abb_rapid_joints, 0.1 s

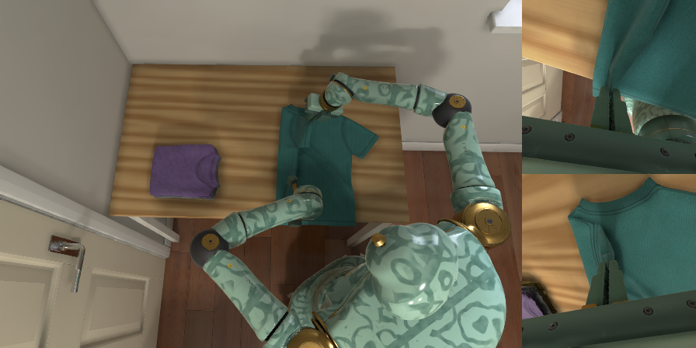R joints 96 39 -94 81 -109 72 -123, 624 -179 882, 22 29 -93, -53 -76 -36, 3. L joints 99 16 -108 116 107 -105 100, 401 68 836, 14 20 -97, -56 -79 -24, 3. Torso joints 262. Base. Camera 224 242 2015, 27 -15 -95, -55 -83 -3
T_ROB_R: MoveAbsJ [95.7,38.5,-93.6,81.2,-109.1,72.5,-123.3], vmax, fine, tool0;
T_ROB_R: g_MoveTo 3.1;
T_ROB_L: MoveAbsJ [99.3,16.5,-108.1,115.8,107.3,-105.0,100.0], vmax, fine, tool0;
T_ROB_L: g_MoveTo 3.2;
Set_torso [261.9];
Set_base [0.0,0.0,0.0];

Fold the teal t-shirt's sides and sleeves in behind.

T_ROB_R: MoveAbsJ [93.4,39.9,-94.2,81.9,-109.5,70.7,-123.5], vmax, fine, tool0;
T_ROB_R: g_MoveTo 0.6;
T_ROB_L: MoveAbsJ [99.6,13.6,-110.1,115.1,107.1,-106.2,103.0], vmax, fine, tool0;
T_ROB_L: g_MoveTo 1.5;
